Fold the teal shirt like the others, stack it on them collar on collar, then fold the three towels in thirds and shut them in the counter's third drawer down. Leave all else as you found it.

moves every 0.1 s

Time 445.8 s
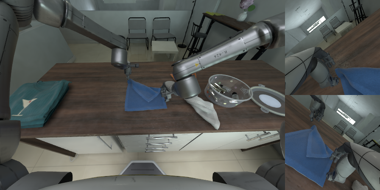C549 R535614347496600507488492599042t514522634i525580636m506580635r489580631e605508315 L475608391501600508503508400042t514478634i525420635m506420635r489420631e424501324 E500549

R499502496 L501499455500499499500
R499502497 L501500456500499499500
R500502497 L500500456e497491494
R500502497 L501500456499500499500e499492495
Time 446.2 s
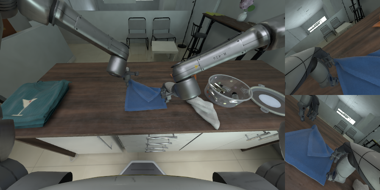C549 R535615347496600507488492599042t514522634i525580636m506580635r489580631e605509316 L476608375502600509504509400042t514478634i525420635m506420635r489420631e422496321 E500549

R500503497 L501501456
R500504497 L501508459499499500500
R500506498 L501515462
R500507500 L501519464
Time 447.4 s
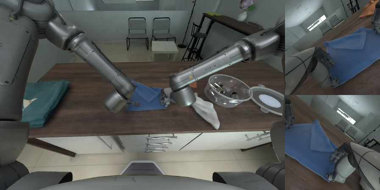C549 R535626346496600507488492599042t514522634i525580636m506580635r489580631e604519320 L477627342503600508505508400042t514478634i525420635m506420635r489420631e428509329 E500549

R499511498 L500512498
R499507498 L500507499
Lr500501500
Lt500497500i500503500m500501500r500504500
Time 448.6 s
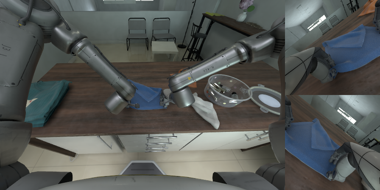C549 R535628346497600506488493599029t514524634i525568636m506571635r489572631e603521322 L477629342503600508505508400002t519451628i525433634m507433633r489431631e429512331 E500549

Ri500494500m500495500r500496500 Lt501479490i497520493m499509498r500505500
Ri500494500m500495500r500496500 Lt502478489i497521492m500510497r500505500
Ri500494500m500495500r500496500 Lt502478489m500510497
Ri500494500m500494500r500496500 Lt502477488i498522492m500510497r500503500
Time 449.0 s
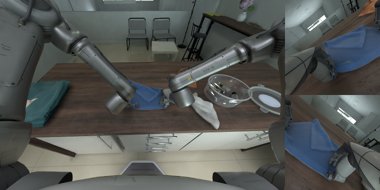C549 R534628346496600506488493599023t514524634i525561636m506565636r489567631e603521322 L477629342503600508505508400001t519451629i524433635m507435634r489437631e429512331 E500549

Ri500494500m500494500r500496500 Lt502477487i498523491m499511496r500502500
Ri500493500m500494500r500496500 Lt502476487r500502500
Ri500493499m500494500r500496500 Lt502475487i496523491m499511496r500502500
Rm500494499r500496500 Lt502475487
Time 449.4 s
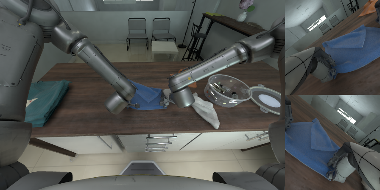C549 R534628346496600507488493599016t514524634i525553635m506558636r489562631e603521322 L477629342503600509505508400000t519451629i526435635m506436634r489439631e429512331 E500549

Ri500497499m500494499r500495500 Lt502475487m500512496
Rm500494500r500495500 Lt503474486i496524490r500502500
Rt501510499i499498499m500498499r500495500 Lt503474486
Rt503527493i497489495m500494496r500493500 Lt503473485i498525489m500512495
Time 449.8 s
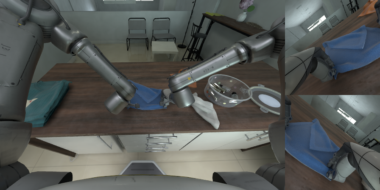C549 R534628346496600507488493599008t515527634i524550634m506553635r489556631e603521322 L477629342503600509504508400000t519451630i520434635m506438634r489441631e429512331 E500549

R500504500501501500500t505542485i494481490m499490493 Lt503473485
Rt505540483i494481490m499489494 Lt503473485
Rt504538483m499489495 Lt503473485
Rt505538482i493481489m499488495 Lt503473485
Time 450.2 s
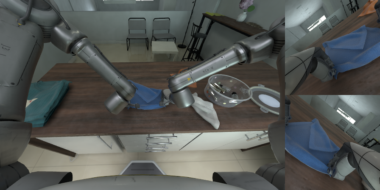C549 R534628347496600507489493599000t516535633i524549634m506551634r489551631e603521322 L477629342503600509504508400000t519451630i519434635m506438634r489441631e429512331 E500549

Rt505539482i494480489 Lt503473485
Rt505539482 Lt503473485
Rt505540481 Lt503473485
R500502499t505540481 L499501499t503473485
R500497499t505540481 L499496499t503473485
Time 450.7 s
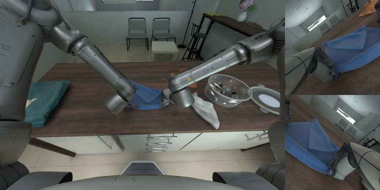C549 R535628346496600507489492599000t516536633i524549634m508551635r489551631e603521322 L477628342503600508504508400000t519451630i519434635m506439634r489441631e429512330 E500549

R500491499t505540481 L499490499t503473485
R499487499t505540481 L499486499t503473485
R499483499t505540480e500485495 L499483499t503473485
R499477500t505540481e501479492 L499477500t503473485
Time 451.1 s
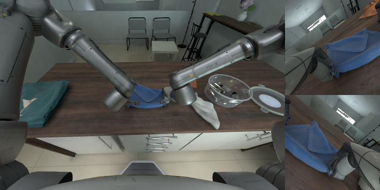C549 R534622346496600507489492599000t516536633i524550634m508551635r489551631e604517320 L477623342503600508505508400000t519451630i519434635m506439634r489441631e427507328 E500549

R500470503t505540481e503475488 L499471503t503473485
R499467504t505540481e504473486 L499467504t503473485
R499469504t505540480e504476486 L499469504t503473485
R499480502t505540480e503486491 L500481502t503473485
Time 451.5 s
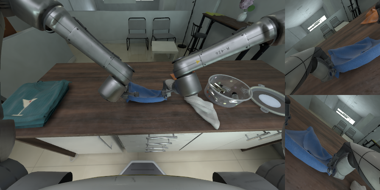C549 R534610348496600508489492599000t516536634i524550634m508551635r489551631e605506314 L477610344503600508505508400000t519451630i519434635m506439634r489441631e423495321 E500549

Rt505540480e502495497 L500493500t503473485
Rt505540480 Lt503473485
R500500500t505540480 Lt503473485
Rt505540480 Lt503473485
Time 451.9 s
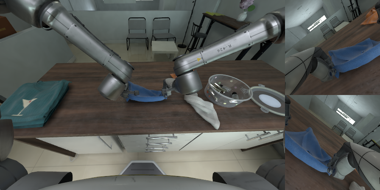C549 R534609348496600507489492599000t516536634i524550634m508551635r489551631e605505313 L477609344503600508505508400000t519451630i519434635m506439634r489441631e423494320 E500549

Rt505540480 Lt503473485
Rt505540480 Lt503473485
Rt505540480 Lt503473485
R500495500t505540480 L499495500t503473485
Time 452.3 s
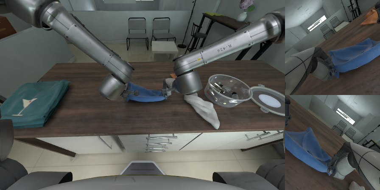C549 R534609348496600507489492599000t516536634i524550634m508551635r489551631e605505313 L477609344503600508505508400000t519451630i519434635m506439634r489441631e423494320 E500549

R500483503t505540480 L499482503501500500500t503473485
R499471504t505540480 L499471506501501500500t503473485e491478483
R499466504501501500500t505540480 L499466506t503473485e490476479
R499466505t505540480 L499466506t503473485e489478479
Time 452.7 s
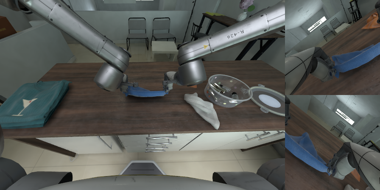C549 R534598351497600508490491599000t516536634i524550634m508551635r489551631e607498308 L477598347503600509504509400000t519451630i519434635m506439634r489441631e420486314 E500549

R499468506t505540480 L499467507501500500500t503473485e488481480
R499468507t505540481 L499467508501501500500t503473485e488483480
R500467506501501500500t505540481 L499467508501501500500t503473485e488485480
R500466503t505540481 L499466505t503473485e488485480
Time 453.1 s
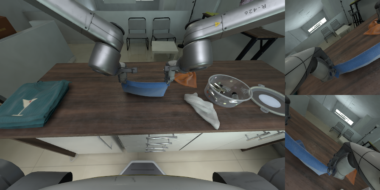C549 R534584353497600509491491599000t516536634i524550634m508552635r489551631e609491301 L476584350503599510503510401000t519451630i519434635m506439634r489441631e415478304 E500549

R500463497501501500500t505540480 L499464500501501500500t503473485e487485478
R499461493501501500500t505540480 L500461496t503473485e486486476
R499460491501501500500t505540480 L500460493501501500500t503473485e485488475
R500460492501501500500t505540480 L500460494501501500500t503473485e485489476
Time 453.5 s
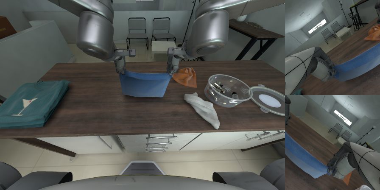C549 R534567351497599511492489599000t516536634i524550634m508552635r489551631e612485292 L477568349503599511501511401000t519451630i519434635m506439634r489441631e409471294 E500549

R500461492501502500500t505540480 L499461495501502500500t503473485e485491478
R500462492t505540480 L499462494t503473485e486493480
R500464491t505540480 L499465492t503473485e488494482
R500466490t505540480 L500466491t503473485e490496483
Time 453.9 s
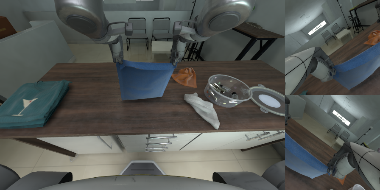C549 R534554349497599512494488599000t516536634i524550634m508552635r489551631e614481284 L476554347503599512500512401000t519451630i519434635m506439634r489441631e403468284 E500549

R500467490t505539480 L501467490t503473485e491497484
R500472492t505539480 L500472491t503473485e493497487
R499484495t505540480 L499485495t503473485
Rt505540480 Lt503473485
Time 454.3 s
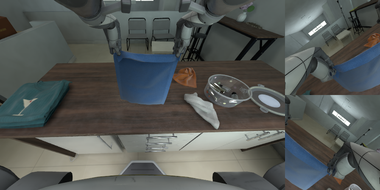C549 R534543346497599512494488599000t516536634i524550634m508552635r489551631e616479280 L476543344503599512500512401000t519451630i519434635m506439634r489441631e400467279 E500549

Rt505540480 L500500500t503473485
Rt505539480 Lt503473485
Rt505539480 Lt503473485
Rt505540480 Lt503473485
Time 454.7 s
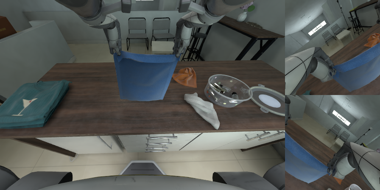C549 R534543346497599511494489599000t516536634i524550634m508552635r489551631e616479279 L477543344503599512500512401000t519451630i519434635m506439634r489441631e400466278 E500549

R500498497t505540480 L500499497t503473485
Rt505540480 Lt503473485
Rt505539480 Lt503473485
Rt505539480 Lt503473485
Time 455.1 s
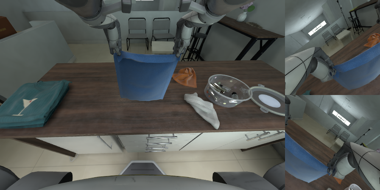C549 R534543346497599511494488599000t516536634i524550634m508552635r489551631e616479279 L477543344503599512500512401000t519451630i519434635m506439634r489441631e400466278 E500549

Rt505540480 Lt503473485
Rt505540480 Lt503473485
Rt505539480 Lt503473485
Rt505539480 Lt503473485
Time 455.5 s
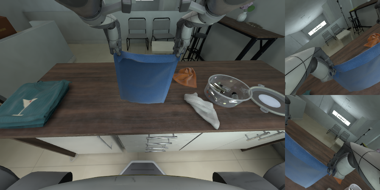C549 R534543346497599511494488599000t516536634i524550634m508552635r489551631e616479279 L477543344503599512500512401000t519451630i519434635m506439634r489441631e400466278 E500549

Rt505539480 Lt503473485
Rt505540480 Lt503473485
Rt505540480 Lt503473485
Rt505539480 Lt503473485
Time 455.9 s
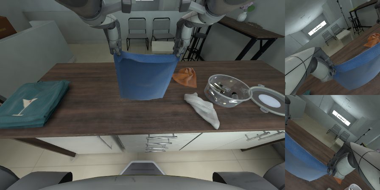C549 R534543346497599511494488599000t516536634i524550634m508552635r489551631e616479279 L477543344503599512500512401000t519451630i519434635m506439634r489441631e400466278 E500549

Rt505539480 Lt503473485
Rt505539480 Lt503473485
Rt505540480 Lt503473485
Rt505540480 Lt503473485
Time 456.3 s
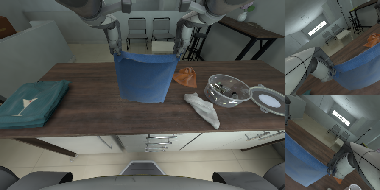C549 R534543346497599511494488599000t516536634i524550634m508552635r489551631e616479279 L477543344503599512500512401000t519451630i519434635m506439634r489441631e400466278 E500549

Rt505539480 Lt503473485
Rt505539480 Lt503473485
Rt505539480 Lt503473485
Rt505539480 Lt503473485
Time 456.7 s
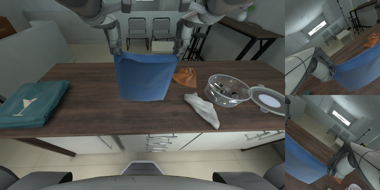C549 R534543346497599511494488599000t516536634i524550634m508552635r489551631e616479279 L477543344503599512500512401000t519451630i519434635m506439634r489441631e400466278 E500549

Rt505539480 Lt503473485
Rt505539480 Lt503473485
Rt505539480 Lt503473485
Rt505539480 Lt503473485
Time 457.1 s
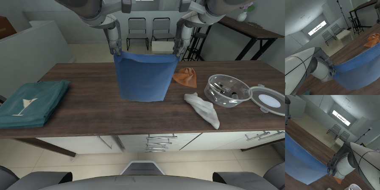C549 R534543346497599511494488599000t516536634i524550634m508552635r489551631e616479279 L477543344503599512500512401000t519451630i519434635m506439634r489441631e400466278 E500549

Rt505539480 Lt503473485
Rt505539480 Lt503473485
Rt505539480 Lt503473485
Rt505539480 Lt503473485
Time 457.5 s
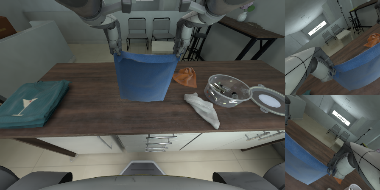C549 R534543346497599511494488599000t516536634i524550634m508552635r489551631e616479279 L477543344503599512500512401000t519451630i519434635m506439634r489441631e400466278 E500549

Rt505539480 Lt503473485
Rt505539480 Lt503473485
Rt505539480 Lt503473485
Rt505539480 Lt503473485
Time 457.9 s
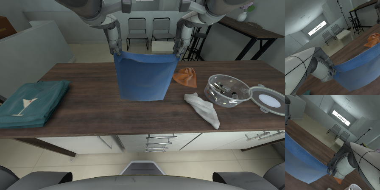C549 R534543346497599511494488599000t516536634i524550634m508552635r489551631e616479279 L477543344503599512500512401000t519451630i519434635m506439634r489441631e400466278 E500549

Rt505539480 Lt503473485
Rt505539480 Lt503473485
Rt505539480 Lt503473485
Rt505539480 Lt503473485
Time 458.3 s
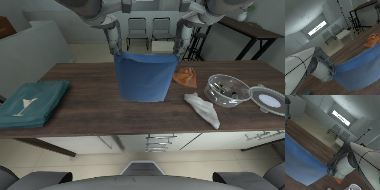C549 R534543346497599511494488599000t516536634i524550634m508552635r489551631e616479279 L477543344503599512500512401000t519451630i519434635m506439634r489441631e400466278 E500549

Rt505539480 Lt503473485
Rt505539480 Lt503473485
Rt505539480 Lt503473485
Rt505539480 Lt503473485
Rt505539480 Lt503473485
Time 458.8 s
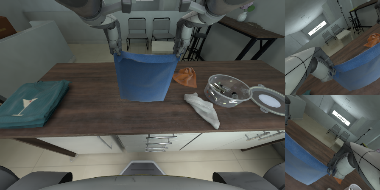C549 R534543346497599511494488599000t516536634i524550634m508552635r489551631e616479279 L477543344503599512500512401000t519451630i519434635m506439634r489441631e400466278 E500549

Rt505539480 Lt503473485
Rt505539480 Lt503473485
Rt505539480 Lt503473485
Rt505539480 Lt503473485
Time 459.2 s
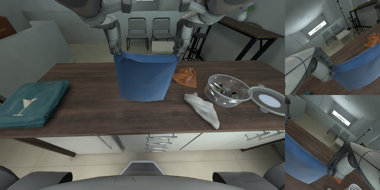C549 R534543346497599511494488599000t516536634i524550634m508552635r489551631e616479279 L477543344503599512500512401000t519451630i519434635m506439634r489441631e400466278 E500549

Rt505539480 Lt503473485
Rt505539480 Lt503473485
Rt505539480 Lt503473485
Rt505539480 Lt503473485
Rt505539480 Lt503473485
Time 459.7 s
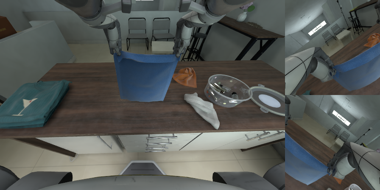C549 R534543346497599511494488599000t516536634i524550634m508552635r489551631e616479279 L477543344503599512500512401000t519451630i519434635m506439634r489441631e400466278 E500549

Rt505539480 Lt503473485
Rt505539480 Lt503473485
Rt505539480 Lt503473485
Rt505539480 Lt503473485
Rt505539480 Lt503473485
Rt505539480 Lt503473485
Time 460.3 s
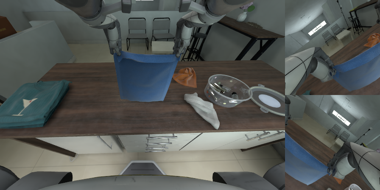C549 R534543346497599511494488599000t516536634i524550634m508552635r489551631e616479279 L477543344503599512500512401000t519451630i519434635m506439634r489441631e400466278 E500549

R500500495t505539480 L499501495t503473485
R500500488t505539480 L500504488t503473485
R500500482t505539480 L500507482t503473485
R500500480499500500500t505539480 L500507480500500500500t503473485
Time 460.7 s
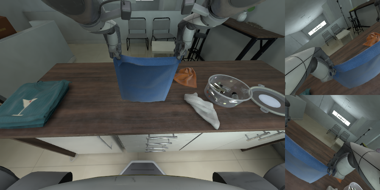C549 R534543341497599511494488599000t516536634i524550634m508552635r489551631e617479277 L477546339503599512500512401000t519451630i519434635m506439634r489441631e400466277 E500549

R501501481t505539480 L500507481499500500500t503473485
R501501482499500500500t505539480 L501508482t503473485e497504504
R500501482t505539480e502497493 L500508482t503473485e496506506
R500500482499500500500t505539480 L500508482499500500500t503473485
